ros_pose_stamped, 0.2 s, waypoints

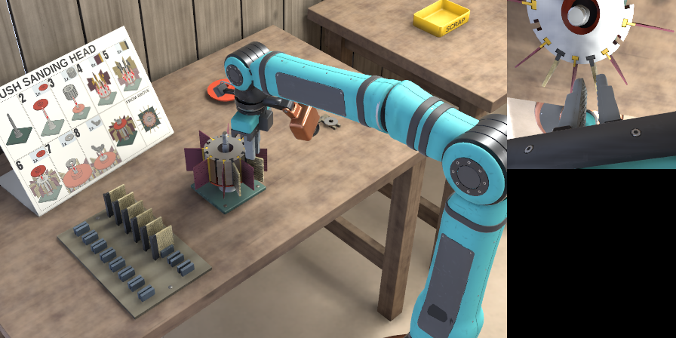R 564 81 945, 0 0 -100, 49 -87 0, 13. Camera -521 830 2025, 62 -43 -65, -59 -81 -3
pose: {position: {x: 0.5636, y: 0.0808, z: 0.9448}, orientation: {x: 0.967, y: 0.255, z: 0.001, w: 0.000}}
gripper: {position: 0.0135}

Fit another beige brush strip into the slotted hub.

pose: {position: {x: 0.5582, y: 0.1306, z: 0.9675}, orientation: {x: 0.932, y: 0.363, z: 0.001, w: 0.000}}
